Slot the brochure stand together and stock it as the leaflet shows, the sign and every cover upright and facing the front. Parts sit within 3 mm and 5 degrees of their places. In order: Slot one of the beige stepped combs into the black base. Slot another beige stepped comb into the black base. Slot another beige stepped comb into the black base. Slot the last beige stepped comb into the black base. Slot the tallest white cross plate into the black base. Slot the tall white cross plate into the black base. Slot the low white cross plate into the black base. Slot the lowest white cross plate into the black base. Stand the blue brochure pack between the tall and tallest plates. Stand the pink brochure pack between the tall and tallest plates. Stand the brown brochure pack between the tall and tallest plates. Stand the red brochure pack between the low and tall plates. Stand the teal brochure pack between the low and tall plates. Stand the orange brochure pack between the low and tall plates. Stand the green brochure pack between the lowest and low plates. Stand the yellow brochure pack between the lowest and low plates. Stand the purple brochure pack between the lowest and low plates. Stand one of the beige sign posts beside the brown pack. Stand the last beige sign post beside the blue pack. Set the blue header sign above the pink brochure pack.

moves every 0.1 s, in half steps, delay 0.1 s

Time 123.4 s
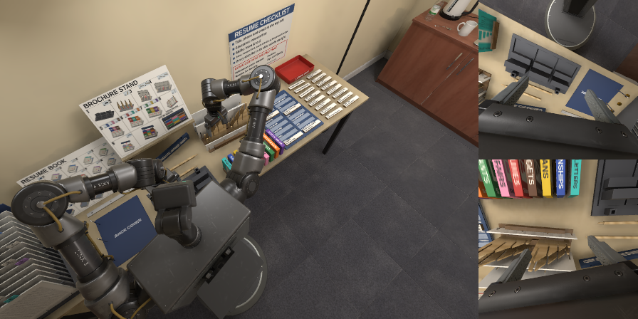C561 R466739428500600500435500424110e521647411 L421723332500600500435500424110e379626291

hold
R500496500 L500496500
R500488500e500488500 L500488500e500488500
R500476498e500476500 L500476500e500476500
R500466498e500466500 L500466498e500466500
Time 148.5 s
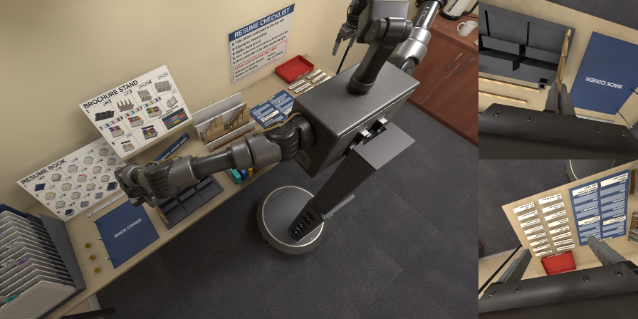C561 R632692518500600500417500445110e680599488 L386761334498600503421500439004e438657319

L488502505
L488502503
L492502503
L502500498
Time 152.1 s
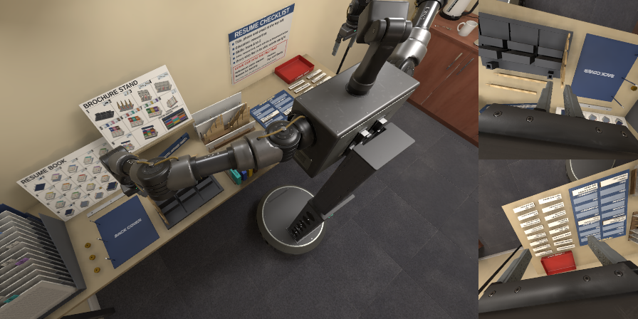C561 R632692518500600500417500445110e680599488 L389739340500600500417500445022e439647315

L560506599500538498500
L563506601500540498500
L565506603500540500500
L563506603502540500500
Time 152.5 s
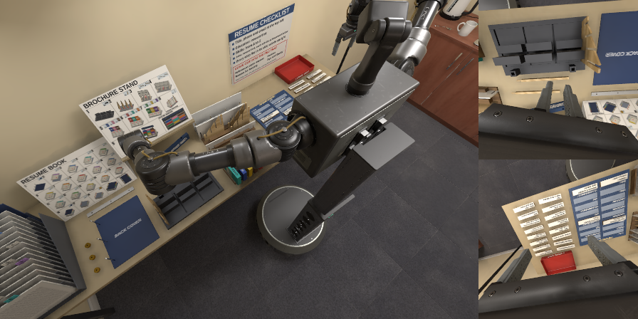C561 R632692518500600500417500445110e680599488 L401740360500600499405500469022e437646319

L563506601502540500500e487496559
L565506601500540498500e492494571
L563504603500538498500e492500579
L561506601500538500500e495504583
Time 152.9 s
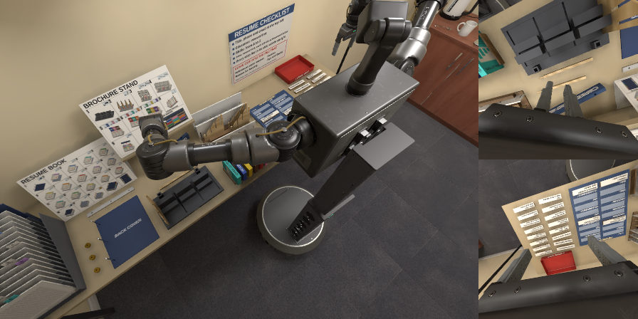C561 R632692518500600500417500445110e680599488 L415742382500600499400500499022e435645332

L561506601500540500500e499502588
L563506601502540500500e503500590
L565506601502540500500
L562506599500538500500
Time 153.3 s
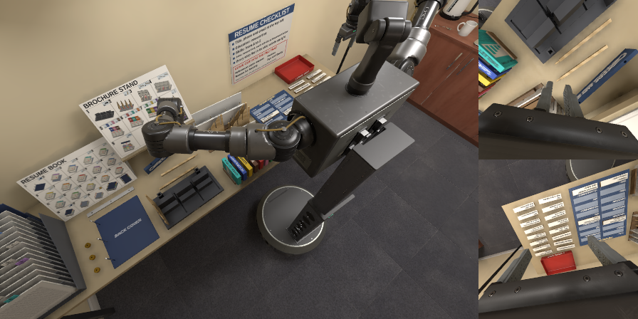C561 R632692518500600500417500445110e680599488 L428743405499600500404500529022e435646352

L561506601500538500500
L563506601500540500500
L563504601500540500500
L563504601500538500500e544498601
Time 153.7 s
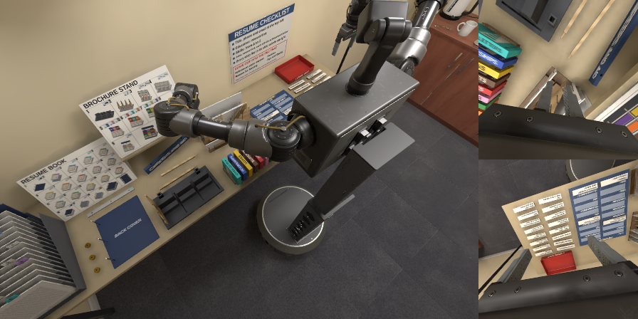C561 R632692518500600500417500445110e680599488 L442745427499600499417500556022e439647373

L560506599502538500500e548498600
L560504597502538500500
L551504580500532500500
L539504563500526500500
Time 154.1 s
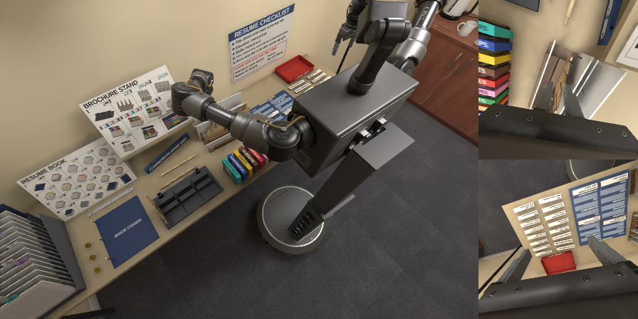C561 R632692518500600500417500445110e680599488 L455746449500600500437500577022e450648395

L523502540502516500500
L512500521502508500500
hold
hold
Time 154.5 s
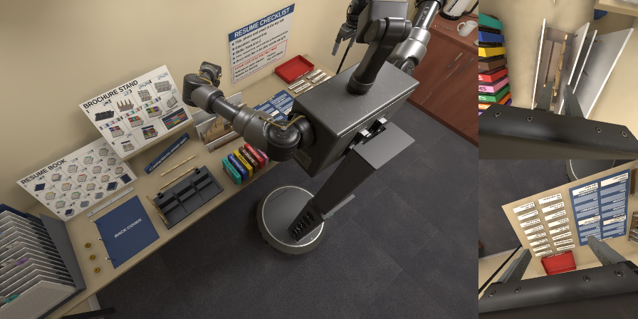C561 R632692519500600500417500445110e680599488 L461746459500600500448500585022e457649405

hold
hold
hold
hold
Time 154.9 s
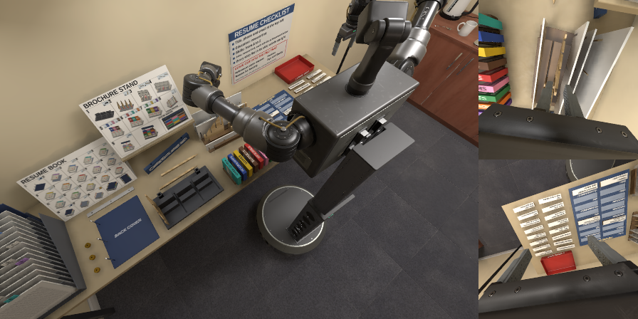C561 R632692518500600500417500445110e680599488 L461746459500600500448500585022e457649405

L500500500
hold
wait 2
L500510500
L500524498
